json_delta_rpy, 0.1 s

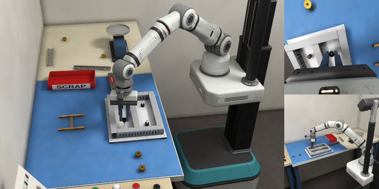R 620 408 909, 3 14 -99, 97 -23 0, 17. Base. Camera 821 1727 1959, -17 -80 -57, -98 20 0

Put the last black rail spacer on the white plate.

{"arm": {"position": {"x": 0.0, "y": 0.0, "z": -1.9}, "grip": 0.00}}
